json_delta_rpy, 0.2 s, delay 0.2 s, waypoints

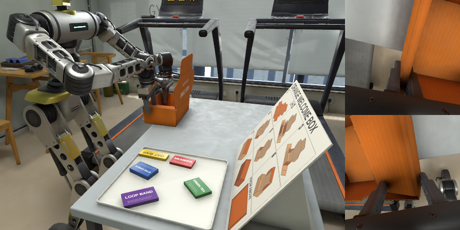R 408 29 833, 0 23 -97, 1 -97 -23, 60. L 407 227 799, 1 1 -100, 1 -100 -1, 9. Base. Camera 836 -936 1219, -30 88 -38, 95 32 -1

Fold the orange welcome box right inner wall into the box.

{"right": {"position": {"x": -0.4, "y": -12.8, "z": -28.7}, "rotation": {"roll": -12.7, "pitch": -0.2, "yaw": -0.1}}, "left": {"position": {"x": -1.4, "y": -1.8, "z": -2.9}, "rotation": {"roll": -0.4, "pitch": 0.6, "yaw": -0.5}, "grip": 0.00}, "base": {"forward": 0.3, "left": 0.1, "turn_left": 0.0}}
